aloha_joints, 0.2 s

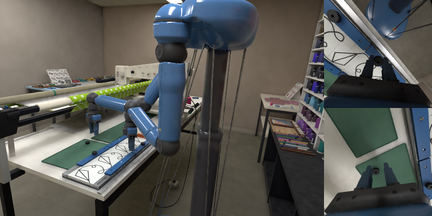R joints -6 25 76 0 -101 -56, 584 -164 928, 0 0 -100, -88 48 0, 35. L joints -45 -9 121 0 -112 68, 285 11 938, 0 0 -100, -39 92 0, 26. Torso joints 777. Base. Camera 11 974 1422, 12 -96 -25, -99 -13 5
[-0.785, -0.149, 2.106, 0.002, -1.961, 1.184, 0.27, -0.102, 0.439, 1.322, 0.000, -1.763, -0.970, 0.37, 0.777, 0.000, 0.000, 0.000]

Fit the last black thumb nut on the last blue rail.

[-0.785, -0.149, 2.106, 0.003, -1.961, 1.184, 0.18, -0.135, 0.523, 1.156, -0.001, -1.681, -1.280, 0.37, 0.777, 0.000, 0.000, 0.000]
